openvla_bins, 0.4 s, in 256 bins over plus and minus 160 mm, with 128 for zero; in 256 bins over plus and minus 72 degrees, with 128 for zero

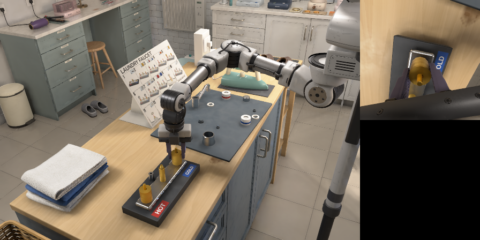R -12 126 1199, 5 84 54, 100 -1 -8, 37. Base. Camera 838, -5 -84 -54

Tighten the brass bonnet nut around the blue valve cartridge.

128 128 128 128 128 128 111 128 128 128
